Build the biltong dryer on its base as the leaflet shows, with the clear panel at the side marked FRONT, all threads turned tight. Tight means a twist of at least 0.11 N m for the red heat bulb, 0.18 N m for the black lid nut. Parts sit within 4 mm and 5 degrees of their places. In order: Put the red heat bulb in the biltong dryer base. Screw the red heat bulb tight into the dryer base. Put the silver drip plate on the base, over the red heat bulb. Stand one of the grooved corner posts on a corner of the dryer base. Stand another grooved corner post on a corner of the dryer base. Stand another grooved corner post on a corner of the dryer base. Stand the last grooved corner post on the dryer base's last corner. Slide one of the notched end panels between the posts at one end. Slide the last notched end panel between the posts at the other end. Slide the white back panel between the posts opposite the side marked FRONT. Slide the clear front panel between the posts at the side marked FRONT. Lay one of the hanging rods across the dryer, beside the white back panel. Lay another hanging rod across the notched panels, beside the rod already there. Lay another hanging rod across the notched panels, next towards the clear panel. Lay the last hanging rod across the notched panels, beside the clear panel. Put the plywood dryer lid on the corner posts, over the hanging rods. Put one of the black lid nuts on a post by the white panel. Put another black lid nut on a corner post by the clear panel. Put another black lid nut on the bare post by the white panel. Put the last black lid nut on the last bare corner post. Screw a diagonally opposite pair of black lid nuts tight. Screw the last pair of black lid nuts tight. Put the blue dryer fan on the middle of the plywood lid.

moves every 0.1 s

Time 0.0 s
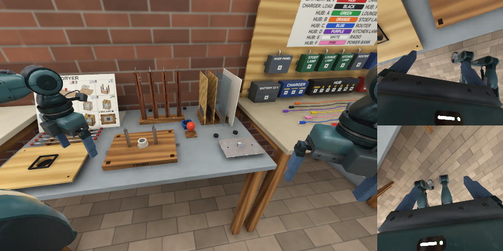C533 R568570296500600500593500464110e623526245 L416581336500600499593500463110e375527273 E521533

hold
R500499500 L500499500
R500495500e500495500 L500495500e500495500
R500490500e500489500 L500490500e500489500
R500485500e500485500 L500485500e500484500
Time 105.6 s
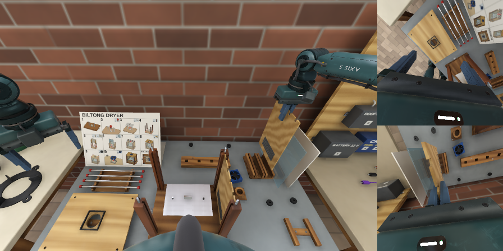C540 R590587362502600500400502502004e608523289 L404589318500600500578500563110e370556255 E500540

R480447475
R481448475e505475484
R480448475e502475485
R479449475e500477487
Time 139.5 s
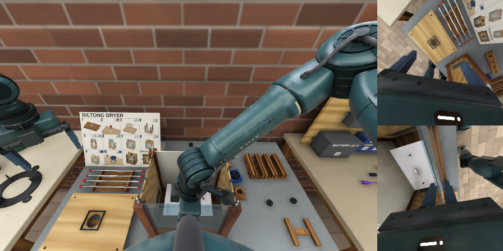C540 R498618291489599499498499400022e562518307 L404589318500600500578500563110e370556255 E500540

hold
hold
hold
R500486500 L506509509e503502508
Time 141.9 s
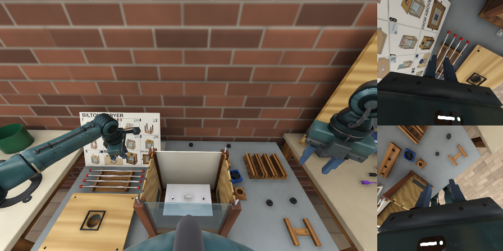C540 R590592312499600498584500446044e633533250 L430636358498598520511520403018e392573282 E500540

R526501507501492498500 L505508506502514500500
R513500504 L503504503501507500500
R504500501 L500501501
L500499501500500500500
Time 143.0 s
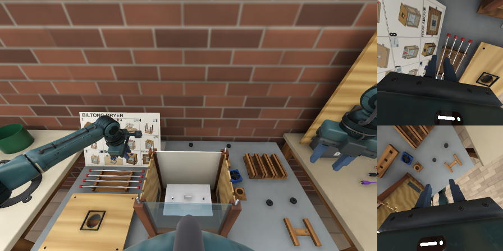C540 R597592313500600499588499452044e633534248 L431638359501598522498522402018e393574283 E500540

L482519500
L473528499
L466534499499500500500
L462538500
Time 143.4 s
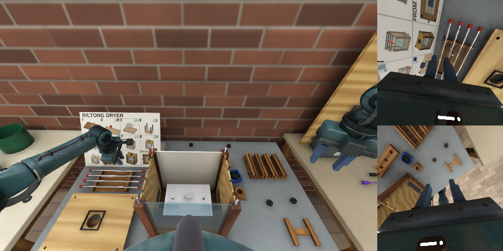C540 R597592313500600499588499452044e633534248 L418651359500598520498520402018e393577280 E500540

L463538500
L470534501
L479531502
L488529504500500500500
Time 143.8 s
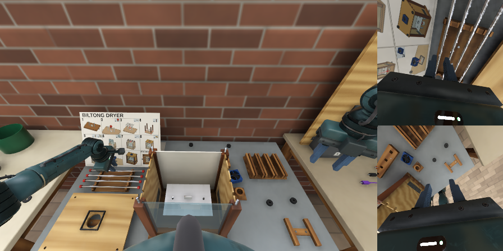C540 R597592313500600499588499452044e633534248 L407665360501598520498520402018e396581280 E500540

L496527504
L499522504500500501500
L500517504
L500509503
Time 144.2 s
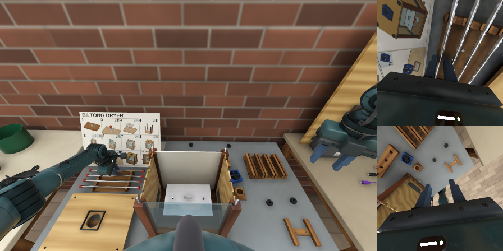C540 R597592313500600499588499452044e633534247 L406675361500598520498520402018e405585284 E500540

L500503501
hold
L500500499500500500482
hold
L500500500
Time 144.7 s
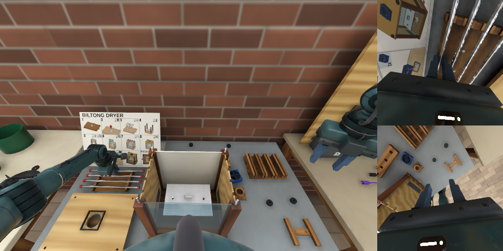C540 R597592313500600499588499452044e633534247 L406675361500598520498520402011e405585285 E500540

hold
hold
hold
L500487500
L500471499e476486493
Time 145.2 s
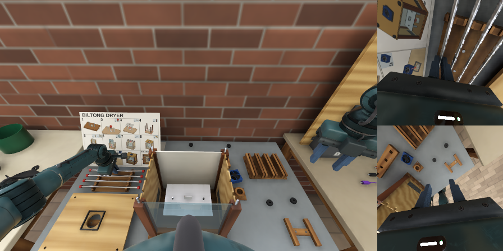C540 R597592313500600499588499452044e633534247 L406674361500598520498520402007e404585284 E500540

L500455499e468479490
L502445497e468476489
L505441494
L507440491
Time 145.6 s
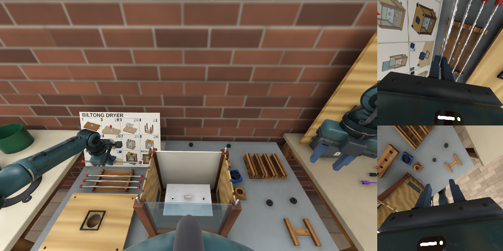C540 R597592313500600499588499452044e633534247 L407651360500598520498520402007e390575279 E500540

L508440489
L508439489
L509440489
L509441489
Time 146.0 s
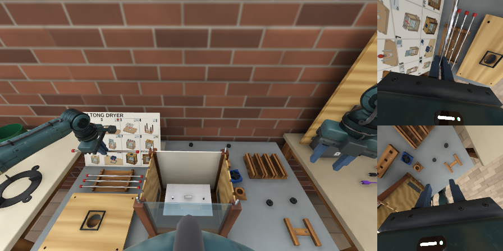C540 R597592313500600499588499452044e633534248 L410625355500598520498520402007e382565275 E500540

L510441489
L514442489
L525451488e499484506
L536462486
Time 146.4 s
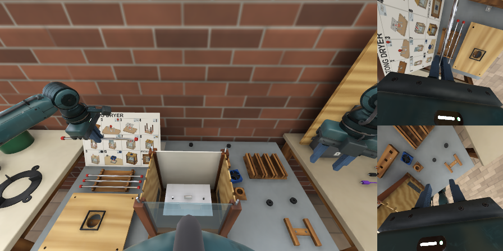C540 R597592313500600499588499452044e633534248 L417602350500598520498520402007e379558275 E500540

L548477486
L556490487
L559497488
L559499488
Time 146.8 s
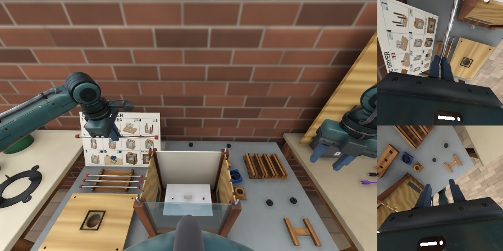C540 R597592313500600499588499452044e633534248 L440596344500598520498520402007e386559283 E500540

L559500487
L559501487
L559500488e537503527
L560500487e537493527
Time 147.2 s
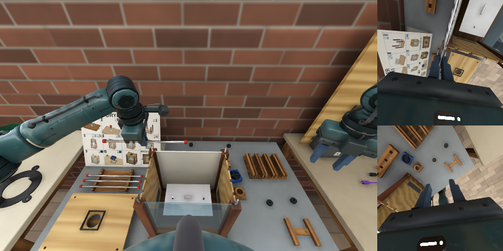C540 R597592313500600499588499452044e633534248 L463596339500598520498520402007e401562295 E500540

L559500487e541491526
L558500487e542487524
L553500488e540489519
L545501490e537497513
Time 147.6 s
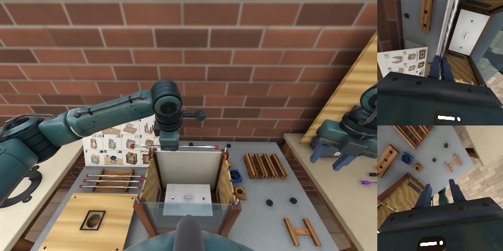C540 R597592313500600499588499452044e633534247 L491596332500598520498520402007e419557305 E500540

L531509493e525505506
L518518496e515507502
L508521499e505510499
L502519500
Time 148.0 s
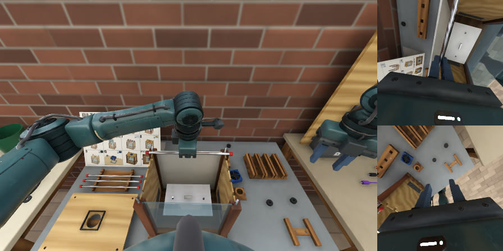C540 R597592313500600499588499452044e633534248 L500602330500598520498520402007e427560307 E500540

L500511500
hold
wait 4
L499501500
L499503500
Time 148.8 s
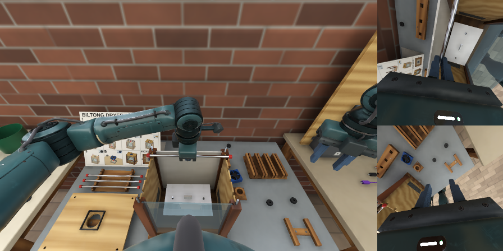C540 R597592313500600499588499452044e633534247 L500605330500598520498520402007e427561306 E500540

L500505500
L500505500
L500505499
L499505499
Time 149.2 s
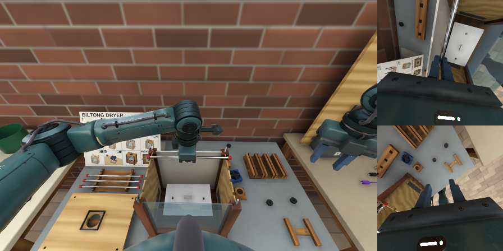C540 R597592313500600499588499452044e633534248 L500607330501598520498520402007e426562306 E500540

L500505500
L500505501
L500505500
L500505500
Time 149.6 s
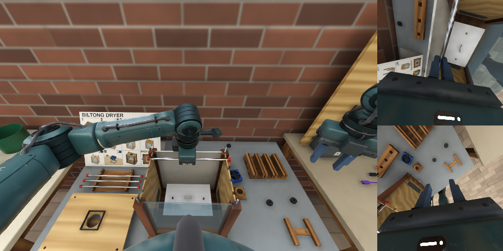C540 R597592313500600499588499452044e633534247 L500609330500598520498520402007e426563306 E500540

L500504500
L500505500
L500500500
hold
